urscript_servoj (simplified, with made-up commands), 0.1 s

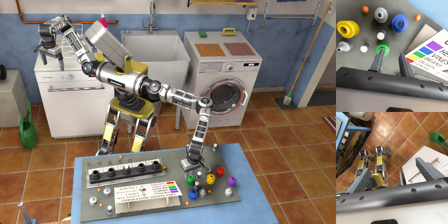R joints 19 133 17 111 -35 104 -152, 251 -316 418, 0 0 -100, 0 -100 0, 110. L joints 66 95 -71 85 -87 85 -137, 329 586 112, 0 0 -100, 79 -61 1, 35. Torso joints 389. Base. Camera 1243 800 1316, -70 -29 -65, -44 90 8
right: servoj([0.3233, 2.3282, 0.3047, 1.9364, -0.6175, 1.8157, -2.6567])
right: rq_move(0)
left: servoj([1.1439, 1.6526, -1.2360, 1.4860, -1.5248, 1.4793, -2.3910])
left: rq_move(174)
set_torso([0.389])
set_base([0.000, 0.000, 0.0000])

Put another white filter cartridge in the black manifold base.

left: servoj([1.1112, 1.6509, -1.2584, 1.3650, -1.5095, 1.4323, -2.5906])
set_base([0.000, 0.000, 0.0001])
